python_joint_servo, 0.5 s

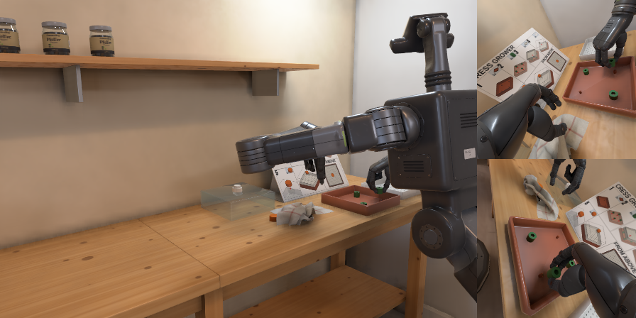R joints 24 58 -24 132 62 -69 -1, 385 -199 758, 0 -1 -100, 65 76 0, 16, tips 15 31 125, 24 62 126, 6 61 125, -10 42 56, -22 42 51. L joints 81 49 -78 125 59 -56 42, 441 58 829, -2 -18 -98, -76 64 -10, 35, tips 15 -21 125, 24 -72 126, 7 -72 125, -10 -41 66, -22 -39 59. Torso joints 182. Base. Camera -558 1005 1156, 85 -50 -18, -51 -86 -2
right.servo_j([0.419, 1.006, -0.414, 2.296, 1.090, -1.202, -0.022])
right.gripper.move(0.016)
right.move_thumb(0.015, 0.031, 0.125)
right.move_index(0.024, 0.062, 0.126)
right.move_middle(0.006, 0.061, 0.125)
right.move_ring(-0.010, 0.042, 0.056)
right.move_little(-0.022, 0.042, 0.051)
left.servo_j([1.410, 0.855, -1.356, 2.186, 1.035, -0.975, 0.732])
left.gripper.move(0.035)
left.move_thumb(0.015, -0.021, 0.125)
left.move_index(0.024, -0.072, 0.126)
left.move_middle(0.007, -0.072, 0.125)
left.move_ring(-0.010, -0.041, 0.066)
left.move_little(-0.022, -0.039, 0.059)
torso.move(0.182)
base.move(0.000, 0.000, 0.000)

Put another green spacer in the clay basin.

right.servo_j([0.369, 1.006, -0.434, 2.308, 1.062, -1.163, -0.049])
right.gripper.move(0.001)
right.move_thumb(0.017, 0.040, 0.123)
right.move_index(0.023, 0.055, 0.124)
right.move_middle(0.006, 0.057, 0.124)
right.move_ring(-0.011, 0.042, 0.057)
right.move_little(-0.021, 0.041, 0.052)
left.move_thumb(0.015, -0.022, 0.125)
left.move_middle(0.007, -0.071, 0.125)
